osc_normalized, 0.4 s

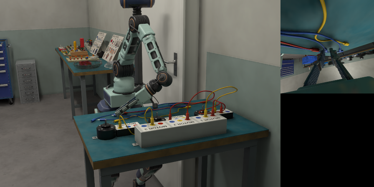R 414 -130 848, -30 -75 -59, 92 -38 1, 22. Base. Camera 1827 -480 1333, -92 30 -26, 32 95 -2

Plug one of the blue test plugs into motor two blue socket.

[0.044, -0.018, -0.030, 0.000, 0.000, 0.000, 0.68, 0.000, 0.000, 0.000]
